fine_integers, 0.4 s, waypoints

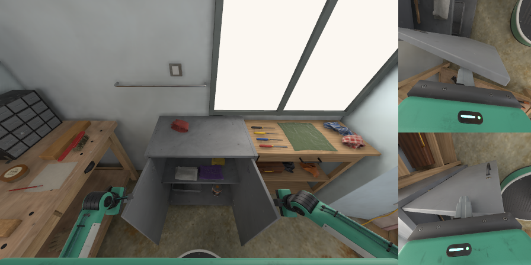R 408 -394 853, 36 7 -93, -93 1 -36, 0. L 419 378 856, 38 -8 -92, -92 1 -38, 0. Base. Head 0 42. Camera 136 -1 1595, 74 0 -67, 0 -100 0
40785,-39352,85263,-19947,19901,-3054,0,41907,37752,85597,-20127,20545,-4814,0,0,0,0,8,7343

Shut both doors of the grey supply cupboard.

40604,-33466,85259,-19967,19932,-2976,209,41848,31968,85631,-20133,20554,-4828,0,17,0,0,8,7359
